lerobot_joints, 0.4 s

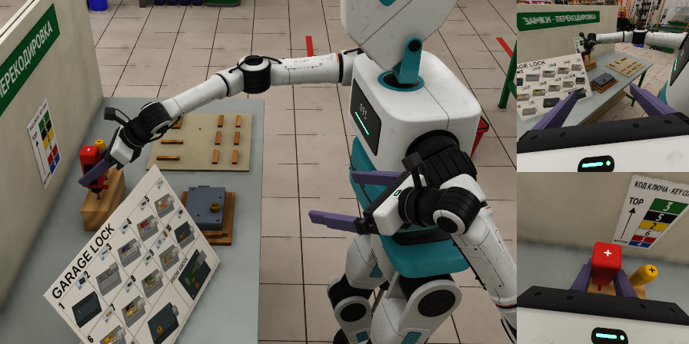R joints 89 9 -95 41 -126 54 57, 811 -159 139, 73 -14 -67, -18 -98 0, 42. L joints -28 51 80 143 -49 81 -10, 274 247 319, 53 -74 -41, -78 -62 13, 128. Torso joints 385. Base. Camera 573 1113 1043, -13 -80 -59, -99 16 0
{"right_j1.pos": 88.8, "right_j2.pos": 8.6, "right_j3.pos": -94.8, "right_j4.pos": 41.3, "right_j5.pos": -126.0, "right_j6.pos": 53.9, "right_j7.pos": 57.5, "right_grip.pos": 33, "left_j1.pos": -28.0, "left_j2.pos": 51.4, "left_j3.pos": 79.8, "left_j4.pos": 142.8, "left_j5.pos": -48.9, "left_j6.pos": 81.4, "left_j7.pos": -9.7, "left_grip.pos": 100, "t1.pos": 385.1, "forward.pos": 0.0, "left.pos": 0.0, "turn_left.pos": 0.0}

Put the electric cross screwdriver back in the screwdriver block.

{"right_j1.pos": 88.8, "right_j2.pos": 8.6, "right_j3.pos": -94.8, "right_j4.pos": 41.3, "right_j5.pos": -125.8, "right_j6.pos": 54.1, "right_j7.pos": 57.4, "right_grip.pos": 51, "left_j1.pos": -28.0, "left_j2.pos": 51.4, "left_j3.pos": 79.8, "left_j4.pos": 142.8, "left_j5.pos": -48.9, "left_j6.pos": 81.4, "left_j7.pos": -9.8, "left_grip.pos": 100, "t1.pos": 385.1, "forward.pos": 0.0, "left.pos": 0.0, "turn_left.pos": 0.0}
